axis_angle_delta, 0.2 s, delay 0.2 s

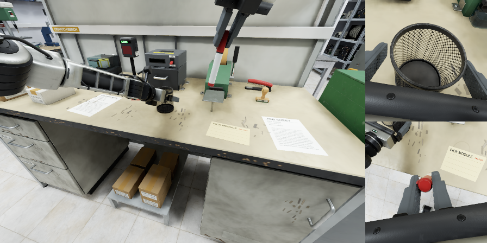R 540 42 309, 34 31 -89, 44 -89 -14, 18. L 707 270 62, 85 -19 -49, -21 -98 0, 110. Camera 125 24 347, 80 23 -56, 27 -96 0

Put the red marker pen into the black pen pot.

right position: 0.0 0.0 0.0; gripper: 0.0
left position: 0.1 0.1 -0.1; rotation: 0.25 -0.08 0.96 0.1; gripper: 7.0
